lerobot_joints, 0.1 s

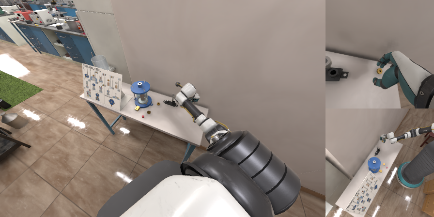R joints 9 37 84 2 -84 80, 415 -567 82, 4 4 -100, 14 -99 -3, 41, tips 15 19 124, 24 74 125, 6 74 126, -10 40 66, -21 39 59. Torso joints 416. Base. Head -35 50. Camera 56 -50 714, 52 -37 -77, -58 -81 0
{"j1.pos": 9.1, "j2.pos": 36.9, "j3.pos": 83.7, "j4.pos": 2.2, "j5.pos": -84.2, "j6.pos": 80.0, "grip.pos": 42, "thumb_x.pos": 15.0, "thumb_y.pos": 18.8, "thumb_z.pos": 124.1, "index_x.pos": 23.7, "index_y.pos": 74.3, "index_z.pos": 125.3, "middle_x.pos": 6.4, "middle_y.pos": 74.4, "middle_z.pos": 125.7, "ring_x.pos": -9.9, "ring_y.pos": 40.1, "ring_z.pos": 66.4, "little_x.pos": -21.2, "little_y.pos": 38.7, "little_z.pos": 59.3, "t1.pos": 415.6, "forward.pos": 0.0, "left.pos": 0.0, "turn_left.pos": 0.0, "pan.pos": -35.4, "tilt.pos": 49.8}

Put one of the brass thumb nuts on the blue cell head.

{"j1.pos": 8.8, "j2.pos": 37.6, "j3.pos": 77.5, "j4.pos": 0.6, "j5.pos": -82.9, "j6.pos": 83.9, "grip.pos": 43, "thumb_x.pos": 15.1, "thumb_y.pos": 18.3, "thumb_z.pos": 124.1, "index_x.pos": 23.7, "index_y.pos": 74.5, "index_z.pos": 125.1, "middle_x.pos": 6.0, "middle_y.pos": 74.4, "middle_z.pos": 125.4, "ring_x.pos": -10.0, "ring_y.pos": 40.2, "ring_z.pos": 66.6, "little_x.pos": -20.8, "little_y.pos": 38.6, "little_z.pos": 59.3, "t1.pos": 415.6, "forward.pos": 0.0, "left.pos": 0.0, "turn_left.pos": 0.0, "pan.pos": -35.4, "tilt.pos": 49.8}
